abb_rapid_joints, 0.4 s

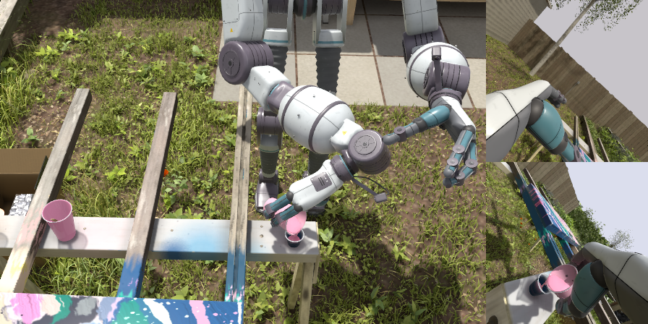R joints 51 -1 -45 71 -39 -114 74, 709 -66 752, -12 -48 -87, 59 -74 33, 50, tips 22 19 153, 30 89 154, 6 89 154. L joints 27 16 -4 113 22 -31 75, 777 175 1035, 64 -75 -17, -77 -62 -13, 119, tips 21 13 152, 30 -130 154, 6 -130 154. Torso joints 503. Camera 1498 -125 1747, -69 -4 -72, -5 100 0
T_ROB_R: MoveAbsJ [50.6,-1.2,-45.1,71.2,-38.8,-114.2,73.7], vmax, fine, tool0;
T_ROB_R: g_MoveTo 50.4;
T_ROB_R: Set_thumb [21.5,18.6,153.4];
T_ROB_R: Set_index [29.6,89.5,154.4];
T_ROB_R: Set_middle [5.9,89.3,153.8];
T_ROB_L: MoveAbsJ [27.4,16.2,-4.4,112.8,21.6,-31.4,75.4], vmax, fine, tool0;
T_ROB_L: g_MoveTo 119.0;
T_ROB_L: Set_thumb [21.4,13.5,151.9];
T_ROB_L: Set_index [29.9,-129.6,153.6];
T_ROB_L: Set_middle [5.8,-130.1,154.5];
Set_torso [503.0];

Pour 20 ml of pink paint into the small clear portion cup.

T_ROB_R: g_MoveTo 35.4;
T_ROB_R: Set_thumb [21.5,27.0,152.6];
T_ROB_R: Set_index [29.6,84.8,153.7];
T_ROB_R: Set_middle [6.0,86.3,152.9];
